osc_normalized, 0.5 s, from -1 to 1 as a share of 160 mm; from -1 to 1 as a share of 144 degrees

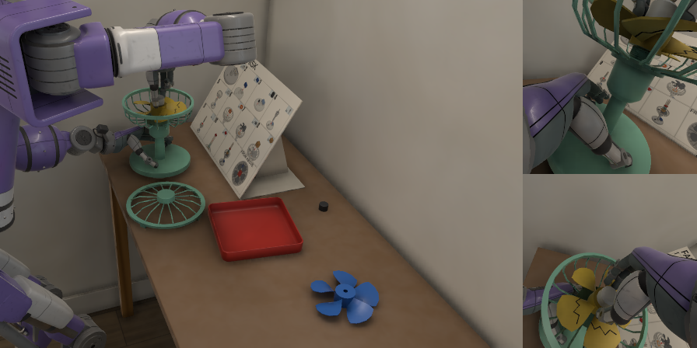R 459 55 203, 0 0 -100, 75 66 0, 41, tips 15 19 124, 24 74 125, 7 74 125, -10 40 66. L 461 51 41, 50 -71 -49, -86 -48 -19, 96, tips 18 8 123, 21 -106 124, 4 -106 125, -13 -107 121. Base. Camera -382 -994 822, 66 53 -53, 66 -75 7

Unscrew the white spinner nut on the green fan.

[0.008, -0.001, 0.000, 0.000, 0.000, -0.420, 0.16, 0.000, 0.000, 0.000, 0.000, 0.000, 0.000, 0.000, 0.000, 0.000, 0.000, 0.000, 0.000, 0.000, 0.000, 0.000, 0.000, 0.000, 0.000, -1.00, 0.000, 0.000, 0.000, 0.000, 0.000, 0.000, 0.000, 0.000, 0.000, 0.000, 0.000, 0.000, 0.000, 0.000, 0.000]
